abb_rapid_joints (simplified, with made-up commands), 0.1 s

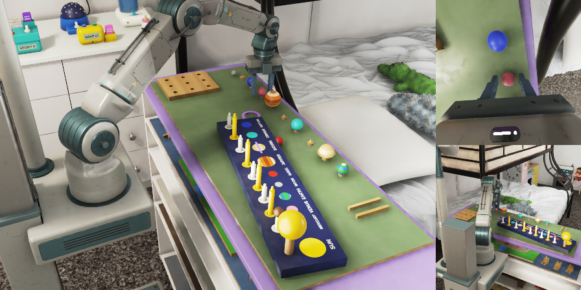R joints -22 49 -3 65 3 66 120, 666 223 36, -1 0 -100, 98 -20 -1, 45. Torso joints 543. Base. Camera -49 -999 754, 34 76 -56, 91 -42 -1
MoveAbsJ [-21.7,49.2,-3.1,65.4,3.0,65.6,119.9], v10, fine, tool0;
g_MoveTo 45.5;
Set_torso [542.7];
Set_base [0.0,0.0,0.0];

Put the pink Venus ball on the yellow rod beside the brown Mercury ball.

MoveAbsJ [-21.7,49.5,-3.1,66.1,3.1,64.7,119.8], v60, fine, tool0;
